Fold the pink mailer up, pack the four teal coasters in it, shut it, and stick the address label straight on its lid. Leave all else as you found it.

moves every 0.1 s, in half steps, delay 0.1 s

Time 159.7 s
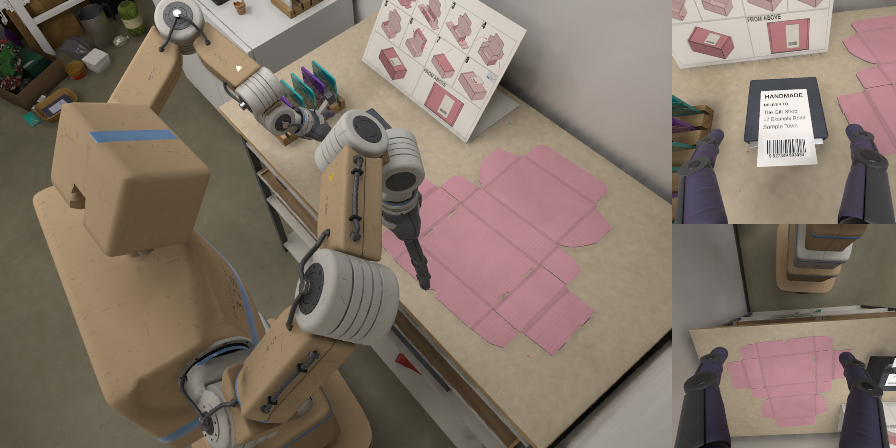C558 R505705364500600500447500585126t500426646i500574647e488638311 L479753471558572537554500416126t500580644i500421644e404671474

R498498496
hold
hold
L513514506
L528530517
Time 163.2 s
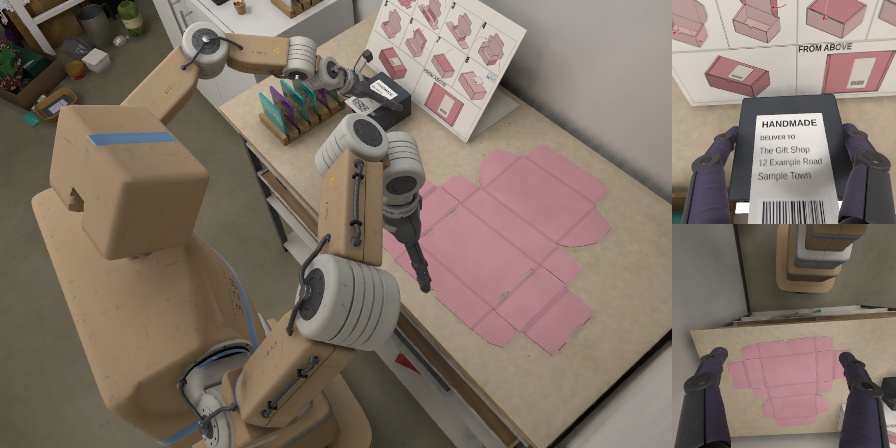C558 R505705363500600500447500585126t500426646i500574647e488638311 L500762512555572543561501421116t500574645i500442650e411688475

L491524513t500493502i500508501
Lt500501500i500499500
Lt500502500i500497500
Lt500502501i500494500
Lt500497502i500488497
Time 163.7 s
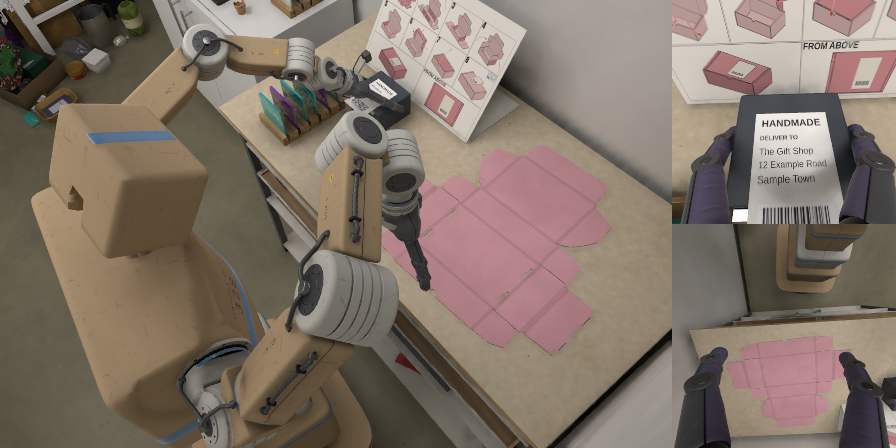C558 R505705363500600500447500585126t500426646i500574647e488638311 L499764514556572542562498421125t500582642i500440650e410690475

L492506500t500492504i500486496
Lt500490504i500488495
Lt500490504i500495497
Lt500490504i500499499
L492500500t500492503i500499499
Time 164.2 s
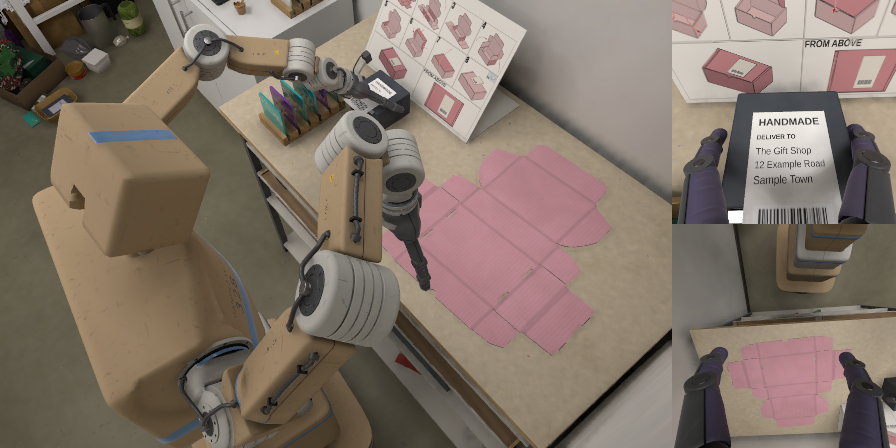C558 R505705363500600500447500585126t500426646i500574647e488638311 L499764514556572542562498421126t500579643i500424646e410690476

L486472495
L478440488t500496502i500498499
L474418482
L472412480t500501500
L472416477t500505498i500499500
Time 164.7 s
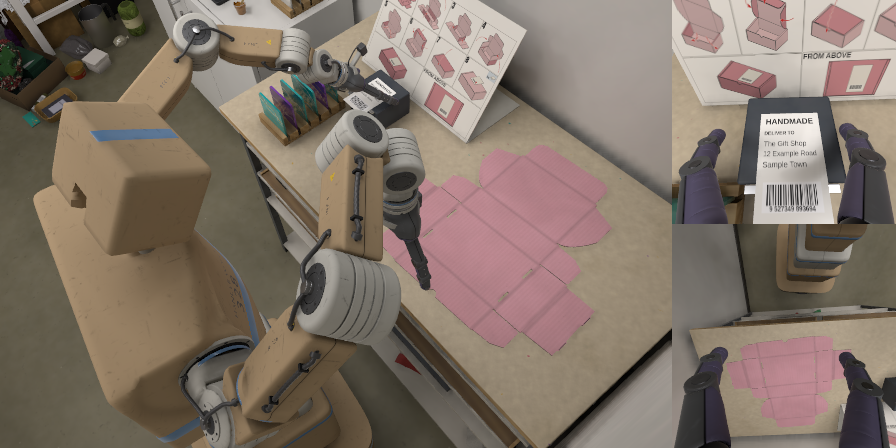C558 R505705364500600500447500585126t500426646i500574647e488638310 L496755512555572543562500422126t500573646i500423645e406682477

L472418475t500506497i500498499
L469420472
L470426473
L479450481
hold
